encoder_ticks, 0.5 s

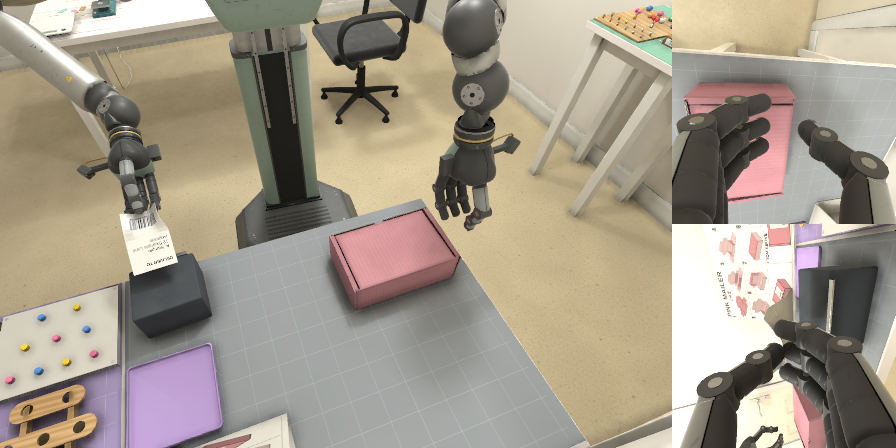R joints 61 84 -115 130 45 -30 -121, 537 -330 157, 95 12 -28, -27 -4 -96, 0, tips 0 -8 144, 23 1 145, 0 6 147, -23 1 146. L joints 107 23 -125 67 -62 16 -38, 710 239 155, 21 2 -98, 97 10 21, 24, tips 0 22 145, 23 -20 147, 0 -20 146, -23 -21 147. Torso joints 733. Base. Camera 1101 -86 686, -62 15 -77, 25 97 -2
2746,2998,739,3524,2556,1708,674,0,0,-8,144,23,1,145,0,6,147,-23,1,146,3270,2315,626,2816,1347,2226,1618,24,0,22,145,23,-20,147,0,-20,146,-23,-21,147,733,0,0,2048

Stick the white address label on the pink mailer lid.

2746,2999,739,3522,2556,1712,676,0,0,-5,143,23,1,145,0,0,145,-23,1,145,3269,2315,625,2816,1347,2225,1619,25,0,22,145,23,-20,147,0,-20,146,-23,-21,147,733,0,0,2048
